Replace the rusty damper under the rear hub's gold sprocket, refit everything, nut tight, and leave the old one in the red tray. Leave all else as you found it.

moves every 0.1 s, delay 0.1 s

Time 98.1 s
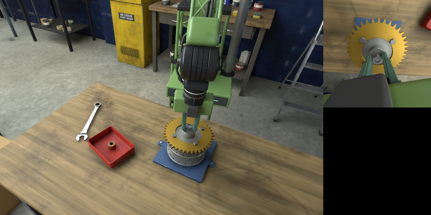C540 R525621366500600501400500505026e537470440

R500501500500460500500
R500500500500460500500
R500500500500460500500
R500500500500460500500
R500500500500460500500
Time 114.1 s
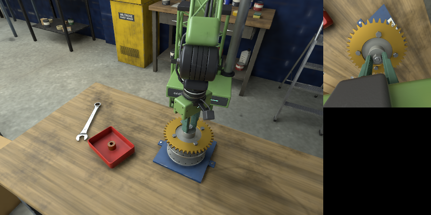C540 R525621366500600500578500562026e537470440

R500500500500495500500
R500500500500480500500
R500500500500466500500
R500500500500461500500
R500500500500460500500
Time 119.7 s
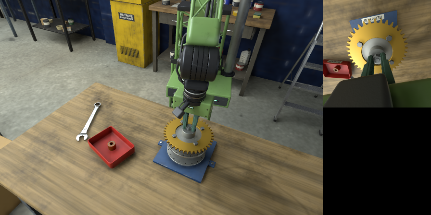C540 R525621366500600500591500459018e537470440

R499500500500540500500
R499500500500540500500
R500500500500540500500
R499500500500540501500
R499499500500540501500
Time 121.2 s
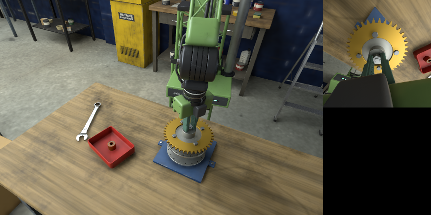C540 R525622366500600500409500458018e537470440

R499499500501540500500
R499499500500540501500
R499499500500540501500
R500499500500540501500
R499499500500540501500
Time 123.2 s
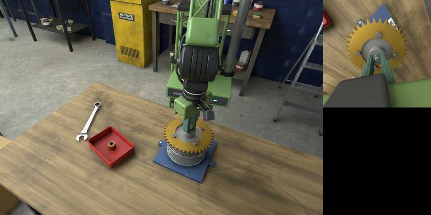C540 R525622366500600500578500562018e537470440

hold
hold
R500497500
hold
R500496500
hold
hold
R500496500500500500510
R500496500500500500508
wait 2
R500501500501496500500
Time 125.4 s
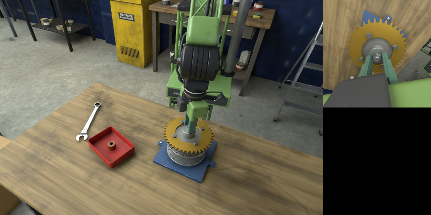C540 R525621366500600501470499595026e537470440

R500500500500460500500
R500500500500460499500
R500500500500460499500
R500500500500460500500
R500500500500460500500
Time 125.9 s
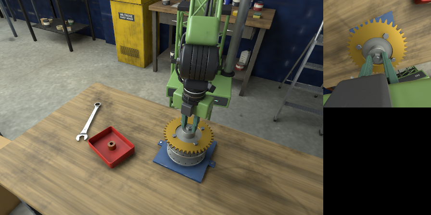C540 R525621366500600500412500547026e537470440

R500500500500460500500
R500500500500460500500
R500500500500460500500
R500500500500460500500
R500500500500460500500
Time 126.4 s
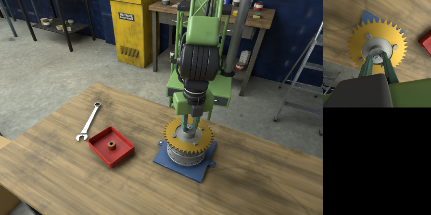C540 R525621366500600500404500472026e537470440

R500500500500460500500
R500500500500460500500
R500500500501460500500
R500500500501460500500
R500500500500460499500
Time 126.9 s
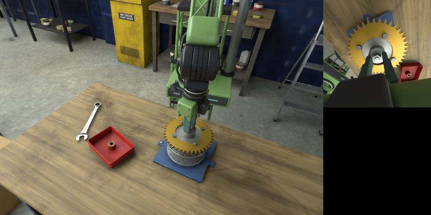C540 R525621366500600501451501413026e537470440

R500499500500460499500
R500500500500461500500
R500500500500461500500
R500500500500460500500
R500500500500460500500
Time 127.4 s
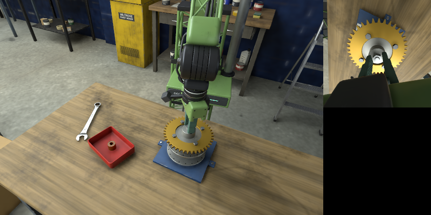C540 R525621366500600501526501403026e537470440

R500500500500460499500
R500500500500460499500
R500500500500460500500
R500500500500466500500
R500500500500482500500
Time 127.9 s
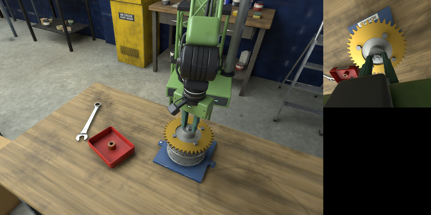C540 R525621366500600501586501449026e537470440

hold
hold
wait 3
R500501500
R500502500
hold
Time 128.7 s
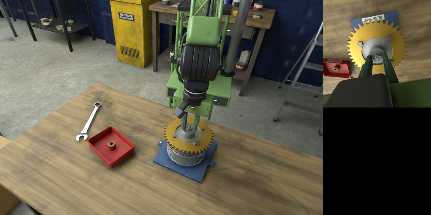C540 R525621366500600501593501463026e537470440

hold
hold
R500500500500500500474
hold
hold
hold
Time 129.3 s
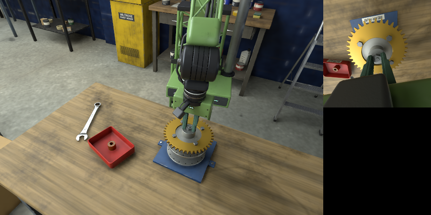C540 R525621366500600501593501463019e537470440

hold
hold
R500500500500506500500
R500500500500522500500
R500500500500534500500
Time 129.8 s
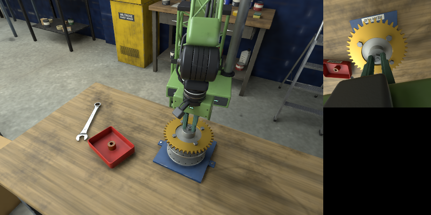C540 R525621366500600501592501460018e537470440

R500500500500538500500
R500500500500539500500
R500500500500539501500
R500500500500539501500
R500500500500539501500
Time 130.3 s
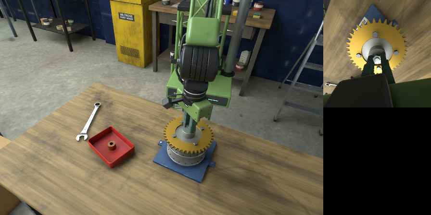C540 R525621366500600501543501410018e537470440

R500500500500539500500
R500499500500539500500
R500499500500539501500
R500499500500539501500
R500499500500539500500
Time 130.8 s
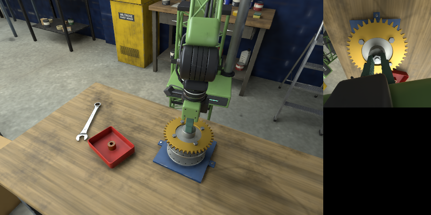C540 R525621366500600501469500405018e537470440

R500499500500540500500
R500499500500540500500
R500499500500539500500
R500499500500539501500
R500499500500539501500
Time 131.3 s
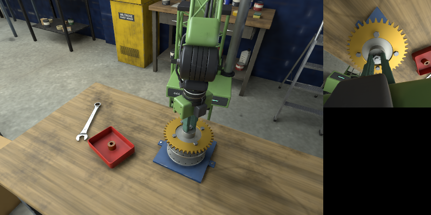C540 R525622366500600500412500452018e537470440

R500499500500539500500
R500499500500539500500
R500499500500539500500
R500499500500539500500
R499499500500539501500
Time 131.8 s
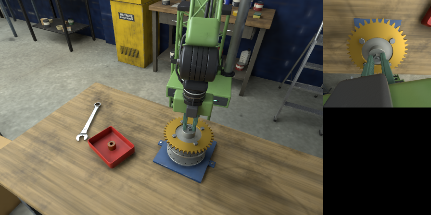C540 R525622366500600500403500526018e537470440

R499499500500539501500
R500499500500539501500
R500499500500539501500
R499499500500539500500
R499499500500539500500
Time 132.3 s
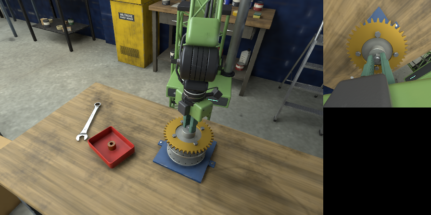C540 R525622366500600500447500585018e537470440

R499499500500539501500
R500499500500539501500
R500499500500539500500
R499499500500537500500
R499499500500530500500
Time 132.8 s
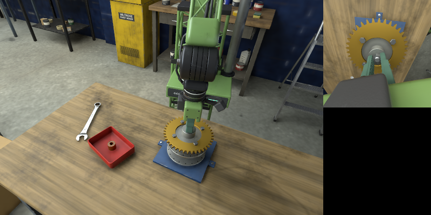C540 R525622366500600500520500598018e537470440

R499500500500522500500
R500500500501519500500
R500500500501519500500
R499500500500518500500
R499500500500517500500
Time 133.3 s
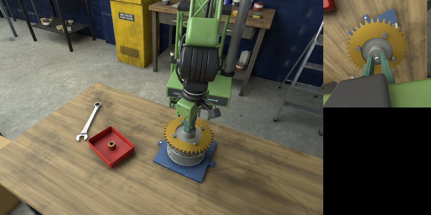C540 R525622366500600500562499579018e537470440

R500500500500511500500
hold
hold
R500500500500502500510
R500500500500501500509
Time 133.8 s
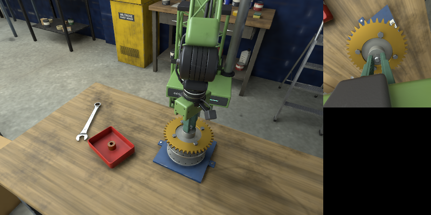C540 R525622366500600500572500569018e537470440

hold
hold
hold
hold
R500492500
R500482500
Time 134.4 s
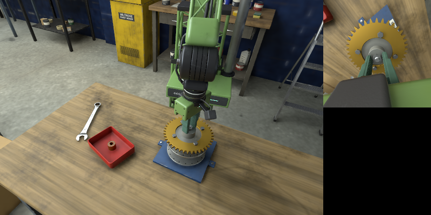C540 R525621366500600500573500568027e537470440

R500476501
R499476500
R500482500
R500490500
hold
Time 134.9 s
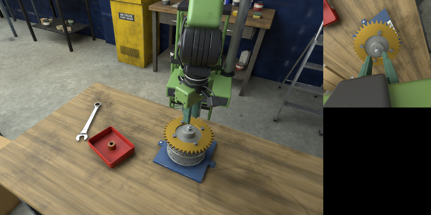C540 R525610366500600500573500568027e538467448

R500499500
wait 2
B500500499
B500500490
B500500474
B500500457
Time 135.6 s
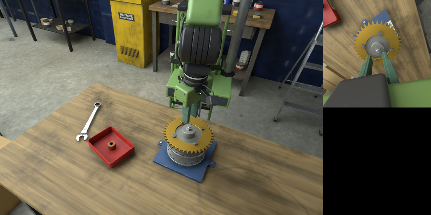C540 R524610366500600500574500567027e537467449

B500500445
B500500439
B500500441
B500500450
B500500463
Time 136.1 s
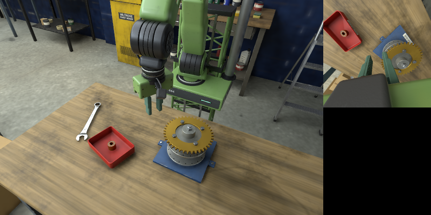C540 R493610375501600500586499551027e523467453

B500500481
hold
hold
hold
hold
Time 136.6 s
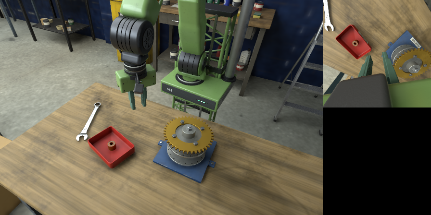C540 R483610379500600500589500545027e518467455

hold
R498501501499497500500
R495502503499494501500
R492504504498491502500
R490505505497488502500
R487506507497486502500
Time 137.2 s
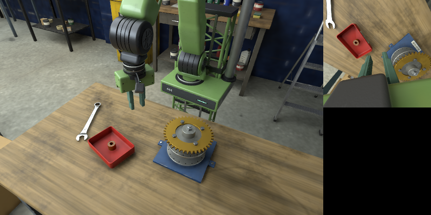C540 R480611381499600497584502555027e517467456

R486507508496484503500
R485508507496483504500
R486507508497483504500
R485507508498483504500
R485507508498483505500
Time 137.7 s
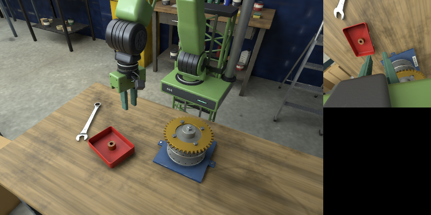C540 R473615384495599490565510575027e515467458

R486507508498483505500
R485507508498483505500
R485507508499483505500
R485508509500483505500
R485507509500483505500
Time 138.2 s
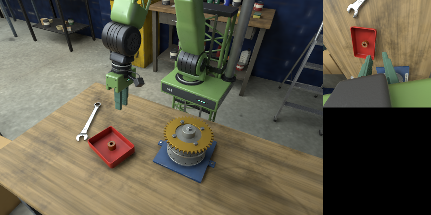C540 R465619389490598485535518592027e511467459

R485507509500483505500
R486507509501483505500
R486507509502483505500
R485507509502483505500
R485508509502483504500
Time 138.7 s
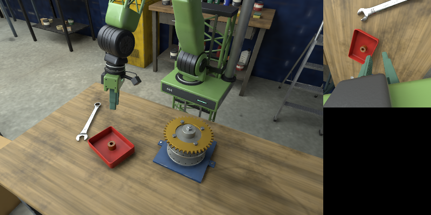C540 R456623394486597482498518598027e505468459

R485508509503483504500
R486508509503483504500
R487508509504483503500
R486507510504483503500
R486508509504483503500
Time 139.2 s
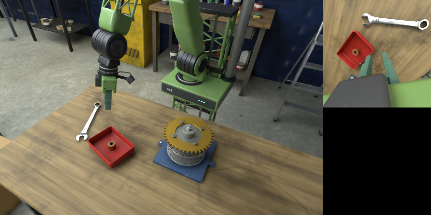C540 R448627399486597482468512594027e500470458

R486508510504483503500
R486509510504483502500
R487508510505483501500
R487508509505483501500
R487508509505483501500
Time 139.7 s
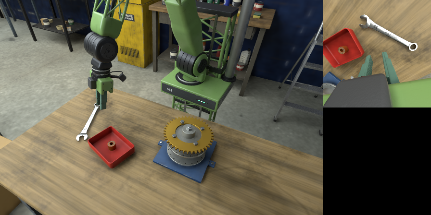C540 R441632404487598486438503578027e493472457

R487509510505484500500
R488509510505483499500
R488509510505483499500
R488509510504483499500
R488510509504483499500
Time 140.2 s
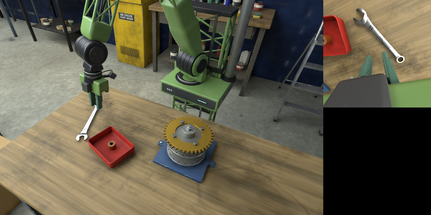C540 R433636409491599491416497554027e485476456

R489510509505483498500
R490510508505483498500
R490510508504484498500
R492510507503486497500
R495510505502488497500
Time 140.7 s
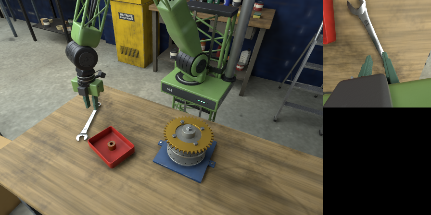C540 R427642414496600497403497523027e476480453

R498507502501491499500
R500504501501494500500
R500503500501497499500
R500502500
R500501500500500500500
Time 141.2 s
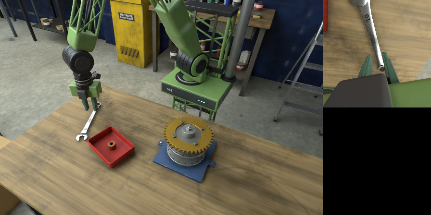C540 R426646415500600500400500508027e472483452

hold
hold
R499507500
R499513500500499500500
R499516500
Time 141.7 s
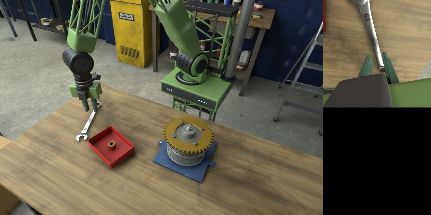C540 R426648415500600500400500508027e471483451

R500515500
R500512500
R500508500
R500504500
hold
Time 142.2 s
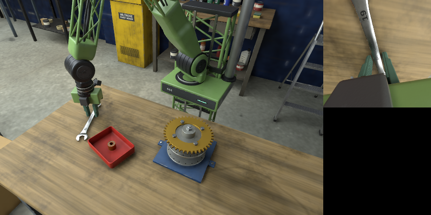C540 R426654415500600500400500507027e466487447

R500501500
hold
hold
hold
R500500500500500500473
hold
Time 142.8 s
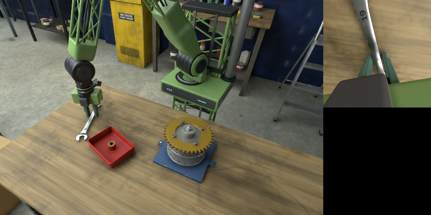C540 R426655415500600500400500507027e466488447

hold
hold
hold
hold
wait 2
R500493500
